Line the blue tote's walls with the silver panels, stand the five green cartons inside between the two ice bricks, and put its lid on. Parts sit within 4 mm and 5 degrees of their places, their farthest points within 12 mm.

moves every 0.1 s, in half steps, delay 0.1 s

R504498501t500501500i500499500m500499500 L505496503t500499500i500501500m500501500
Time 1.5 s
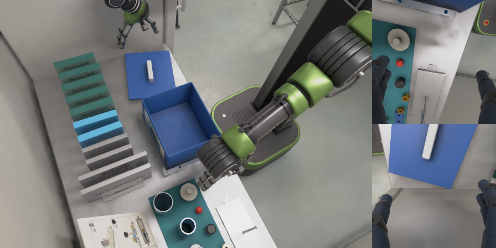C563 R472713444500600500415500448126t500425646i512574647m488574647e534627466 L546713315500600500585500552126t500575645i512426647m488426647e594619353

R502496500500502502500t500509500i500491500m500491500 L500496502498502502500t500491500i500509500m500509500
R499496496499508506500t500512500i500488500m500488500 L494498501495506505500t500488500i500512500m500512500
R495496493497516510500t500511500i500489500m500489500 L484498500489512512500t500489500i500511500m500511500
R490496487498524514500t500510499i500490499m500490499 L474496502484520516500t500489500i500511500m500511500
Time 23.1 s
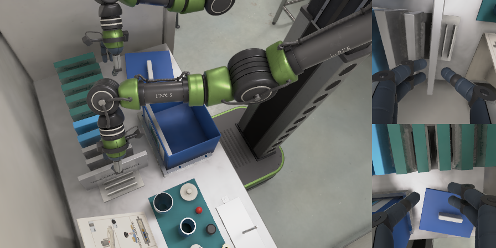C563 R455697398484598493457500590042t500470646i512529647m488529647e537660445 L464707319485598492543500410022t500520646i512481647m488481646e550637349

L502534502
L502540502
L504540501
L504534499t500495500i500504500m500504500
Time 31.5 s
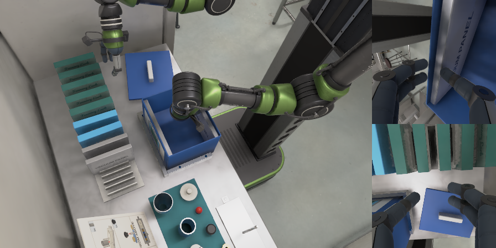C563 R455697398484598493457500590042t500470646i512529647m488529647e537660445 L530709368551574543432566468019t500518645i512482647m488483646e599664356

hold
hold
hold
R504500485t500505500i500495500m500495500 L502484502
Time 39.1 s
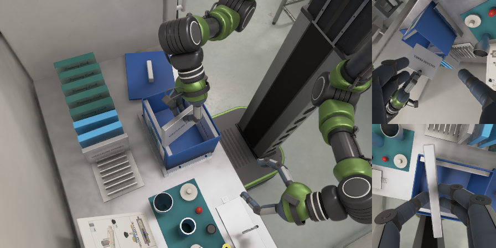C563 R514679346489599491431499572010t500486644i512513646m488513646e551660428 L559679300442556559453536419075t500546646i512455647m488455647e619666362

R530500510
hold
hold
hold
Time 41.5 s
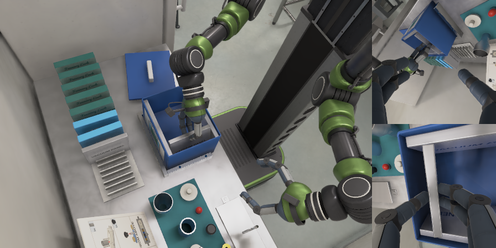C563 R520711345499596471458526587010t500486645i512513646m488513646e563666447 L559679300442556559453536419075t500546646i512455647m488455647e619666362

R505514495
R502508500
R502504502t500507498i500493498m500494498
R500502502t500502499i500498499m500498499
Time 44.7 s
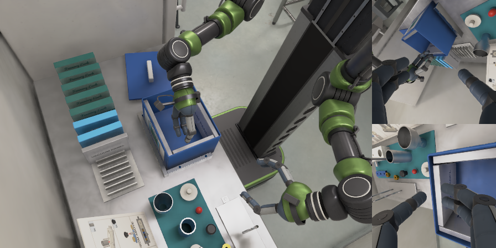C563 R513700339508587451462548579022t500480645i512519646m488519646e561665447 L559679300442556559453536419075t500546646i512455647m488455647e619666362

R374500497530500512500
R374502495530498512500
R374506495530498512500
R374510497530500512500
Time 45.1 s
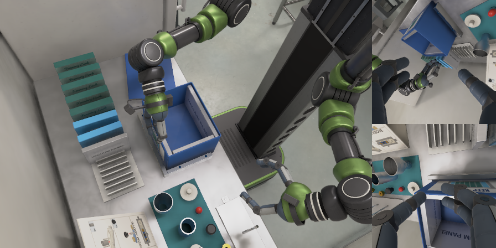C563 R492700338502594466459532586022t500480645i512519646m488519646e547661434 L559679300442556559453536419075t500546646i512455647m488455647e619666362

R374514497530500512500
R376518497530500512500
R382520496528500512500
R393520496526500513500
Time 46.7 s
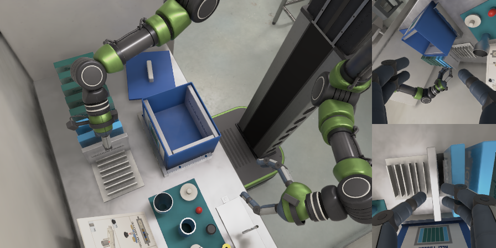C563 R455708337491599496457500590022t500480645i512519646m488519646e517636411 L559679300442556559453536419075t500546646i512455647m488455647e619666362

R501540504
R500532502t500504500i500496500m500497500
R501522504i500495500m500496500
R501512506t500504500
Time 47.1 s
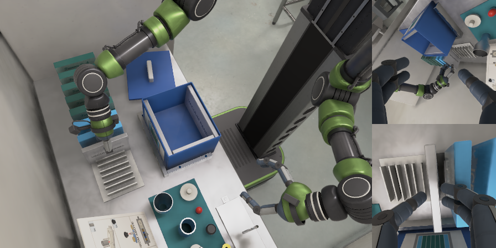C563 R455715337491599496457500590019t500481645i512518646m488518646e515633410 L559679300442556559453536419075t500546646i512455647m488455647e619666362

Rt500505500i500495500m500496500
Ri500495500m500496500
Rt500499500i500499500
Rt500502499i500498499m500499500
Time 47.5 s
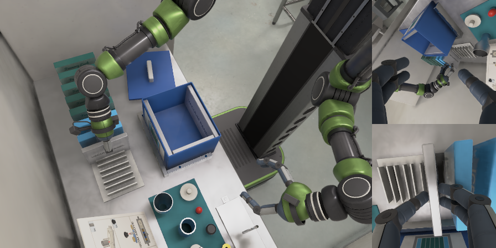C563 R454716338491599496457500590012t500485646i512514647m488515646e514632409 L559679300442556559453536419075t500546646i512455647m488455647e619666362

Rt500507497i500495498m500497499
Rt500512495i500492497m500494497
Rt500513495i500491497m500493497
R503494504m500492497
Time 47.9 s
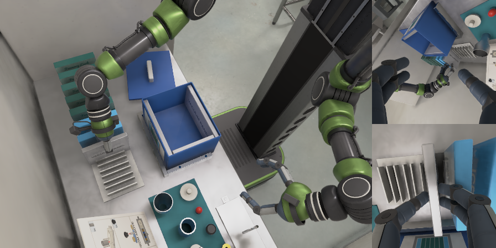C563 R454716338491599496457500590011t500486645i512513647m488514646e514632409 L559679300442556559453536419075t500546646i512455647m488455647e619666362

R503478504t500511496i500491496
R505458503t500510496i500490496
R507428505
R514404510500502500500
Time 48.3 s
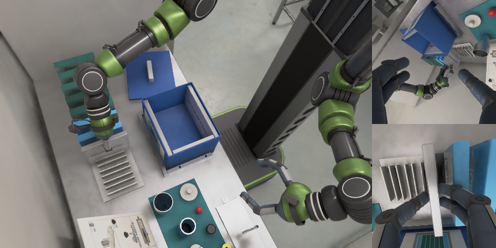C563 R454714338491599495457500590010t500486645i512513646m488514646e516634410 L559679300442556559453536419075t500546646i512455647m488455647e619666362

R525384519500504500500
R540376529500508500500
R554376539500510500500
R565382546500512500500
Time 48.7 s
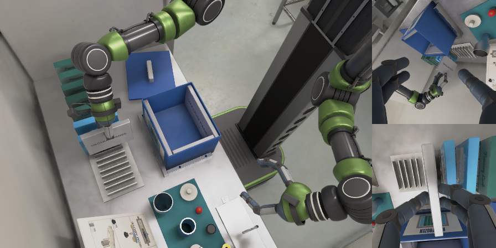C563 R459694341490599495460500591010t500486645i512513646m488514646e522642415 L559679300442556559453536419075t500546646i512455647m488455647e619666362

R581406558502514500500
R596434568502516498500
R609466576502520498500
R618486579502520498500
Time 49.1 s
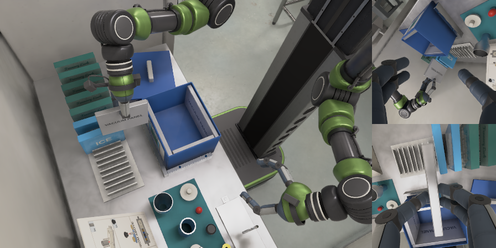C563 R472679350490599497467500595010t500486645i512513646m488514646e531651422 L559679300442556559453536419075t500546646i512455647m488455647e619666362

R620498581502522500500
R618502583502522500500
R614504579500520500500
R607504574500518498500
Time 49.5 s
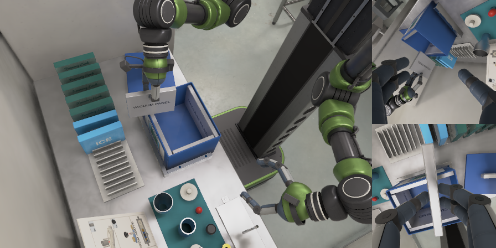C563 R492678363489599498480499598010t500486645i512513646m488514646e547661434 L559679300442556559453536419075t500546646i512455647m488455647e619666362

R587502559500514498500
R563502544502512500500
R536500525
hold
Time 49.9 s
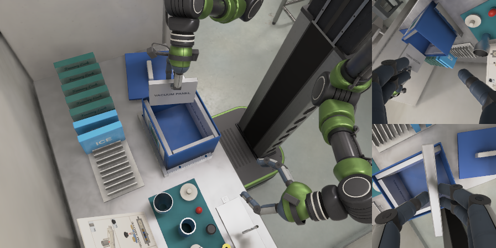C563 R506679373489599499488500599010t500486645i512513646m488514646e560665446 L559679300442556559453536419075t500546646i512455647m488455647e619666362

hold
hold
hold
hold
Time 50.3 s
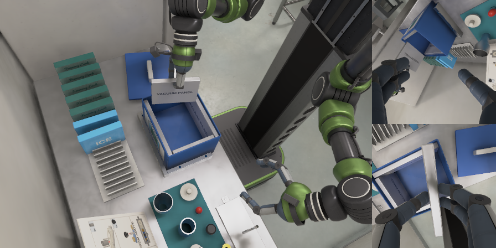C563 R507679374489599500489499599010t500486645i512513646m488514646e561665447 L559679300442556559453536419075t500546646i512455647m488455647e619666362

R502512502502500500500
R502530502506498501500
R500556502513496504500
R500574502517492508500
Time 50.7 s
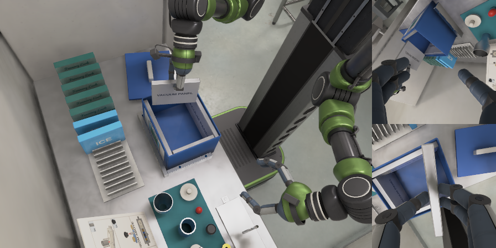C563 R507682374489599502488497599010t500486645i512513646m488514646e562665447 L559679300442556559453536419075t500546646i512455647m488455647e619666362

R500578502521486507500
R500574502523480507500
R500566502523476507500
R502562502523474505500
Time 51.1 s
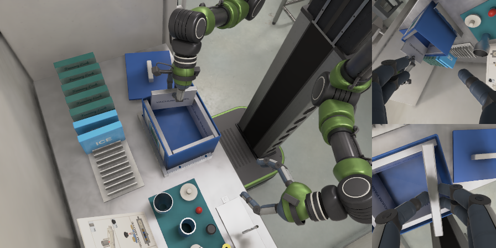C563 R507695374485598513480484597010t500486645i512513646m488514646e563666448 L559679300442556559453536419075t500546646i512455647m488455647e619666362

R502560502521474505500m500491496
R502558502521474505500
R503552504519478505500
R501544504515482504500
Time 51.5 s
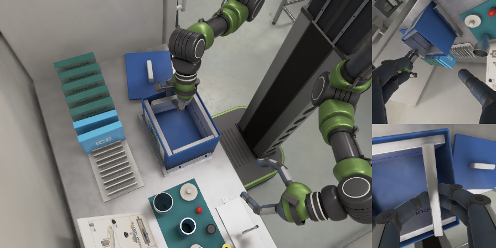C563 R506705374479595523467471590010t500486645i512513646m488514646e562665446 L559679300442556559453536419075t500546646i512455647m488455647e619666362

R499536508510488503500
R496532513
R498524512
R499516508
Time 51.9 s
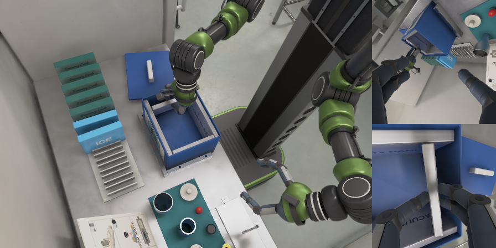C563 R506712375476593527461465585010t500486645i512513646m488513646e562665445 L559679300442556559453536419075t500546646i512455647m488455647e619666362

R501508504
R500504502t500507498i500493498m500493498
Rt500502499i500497499m500498499
Rt500499500i500501500m500501500
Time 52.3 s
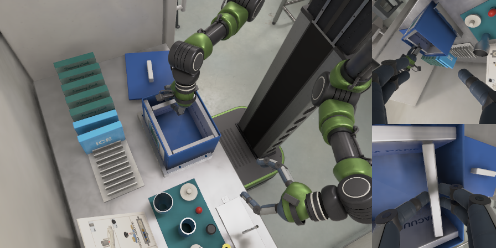C563 R506714376476593527461465585010t500486645i512513647m488514646e562665446 L559679300442556559453536419075t500546646i512455647m488455647e619666362

Rt500498500i500502500m500502500
Rt500498500m500502500
hold
hold
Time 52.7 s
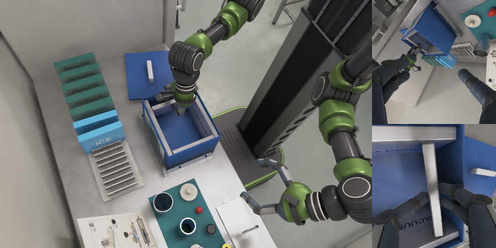C563 R506714376476593527461465585015t500484645i512515647m488516646e562665446 L559679300442556559453536419075t500546646i512455647m488455647e619666362

R503496504504500501500
R503494504509500505500i500501500
R501488504519500509500
R501484504526500515500
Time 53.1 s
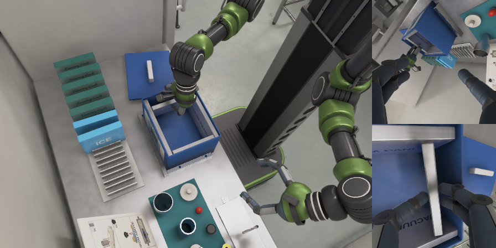C563 R506713376474592530462462584016t500483645i512516647m488516646e562665445 L559679300442556559453536419075t500546646i512455647m488455647e619666362

R501482504532500516500
R501482508534500515500i500501500
R497484510530500514500t500499500
R496486517526500513500
